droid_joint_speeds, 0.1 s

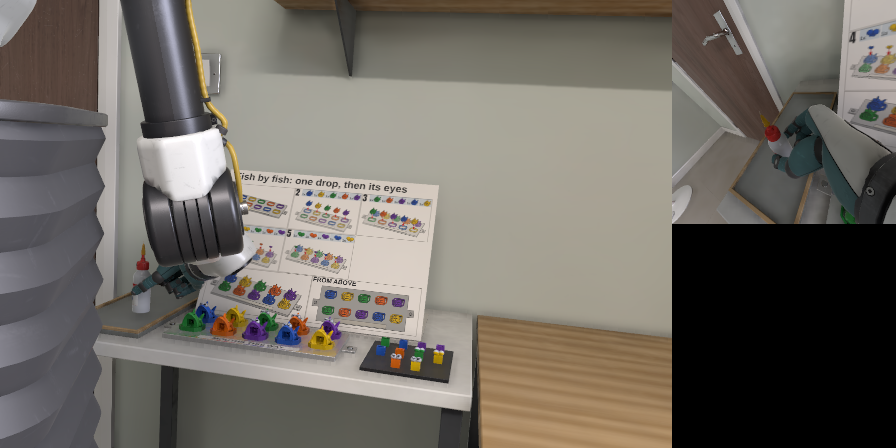R joints -1 12 88 62 -40 9, 480 -166 61, 21 80 -56, 97 -25 0, 13, tips 15 27 124, 15 67 125, 7 44 65, -10 41 57, -21 40 52. Torso joints 461. Base. Camera -623 -263 336, 97 -21 -13, -21 -98 6

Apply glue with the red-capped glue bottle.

[-0.09, 0.06, 0.26, -0.05, -0.07, 0.74, 1.00, 0.000, 0.000, 0.000, 0.000, 0.000, 0.000, 0.000, 0.000, 0.000, 0.000, 0.000, 0.000, 0.000, 0.000, 0.000, 0.000, 0.000, 0.000, 0.00]
